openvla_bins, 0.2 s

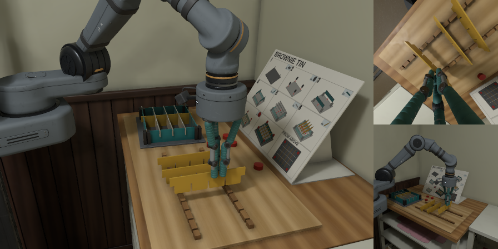R 70 103 699, 0 91 40, -26 -39 88, 7. Base. Camera 470, 0 -91 -41

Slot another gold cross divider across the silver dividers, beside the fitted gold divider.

125 105 127 128 128 128 0 128 128 128
